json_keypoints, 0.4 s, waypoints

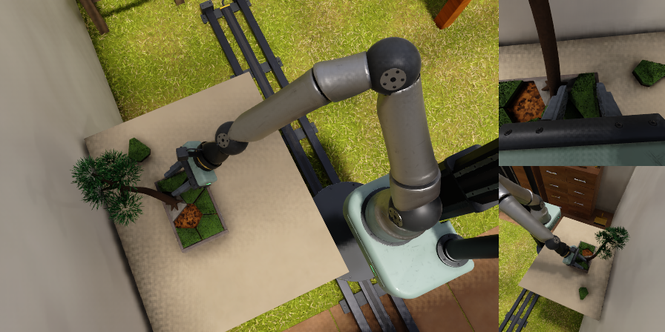R 547 -305 78, 77 1 -64, 1 -100 0, 43. Base. Camera 454 -30 1041, -10 -24 -97, -91 41 0
{"arm": {"points": [454.6, -305.6, 154.7, 546.5, -273.1, 77.9, 547.1, -336.1, 77.8]}, "base": [0.0, 0.0, 0.000]}

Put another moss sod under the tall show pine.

{"arm": {"points": [454.7, -305.5, 150.4, 546.6, -274.9, 73.7, 547.2, -334.1, 73.6]}, "base": [0.0, -0.1, 0.000]}
